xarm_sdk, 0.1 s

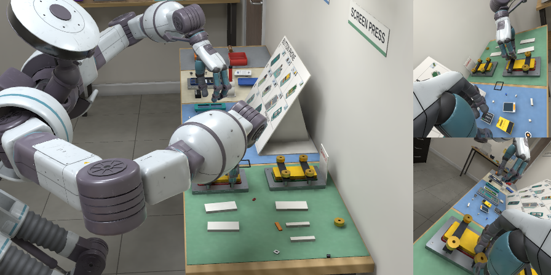R 630 -95 59, 0 5 -100, -5 100 5, 14, tips 22 40 153, 34 75 155, 8 75 154. L 570 240 162, -1 0 -100, -74 67 1, 30, tips 22 -33 153, 34 -83 155, 9 -83 154. Camera 593 -1417 838, -2 89 -45, 100 1 -2
right.set_servo_cartesian([629.7, -95.3, 59.4, 177.1, 0.1, -177.3])
right.set_gripper_position(104)
right.move_thumb(21.9, 40.0, 152.7)
right.move_index(34.3, 74.8, 154.7)
right.move_middle(8.4, 74.9, 153.5)
left.set_servo_cartesian([570.0, 240.2, 162.3, 179.4, -0.4, -132.0])
left.set_gripper_position(215)
left.move_thumb(21.8, -32.9, 153.1)
left.move_index(34.0, -83.4, 154.9)
left.move_middle(8.9, -83.2, 154.3)

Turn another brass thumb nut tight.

right.set_servo_cartesian([630.3, -94.8, 60.0, 177.1, 0.1, -177.8])
right.set_gripper_position(0)
right.move_thumb(24.7, 68.4, 142.1)
right.move_index(31.2, 59.0, 149.4)
right.move_middle(7.8, 63.1, 148.6)
left.set_servo_cartesian([570.0, 240.3, 162.3, 179.4, -0.4, -132.0])
left.set_gripper_position(216)
left.move_thumb(21.7, -33.0, 153.1)
left.move_index(33.9, -84.0, 154.4)
left.move_middle(8.8, -83.4, 154.6)
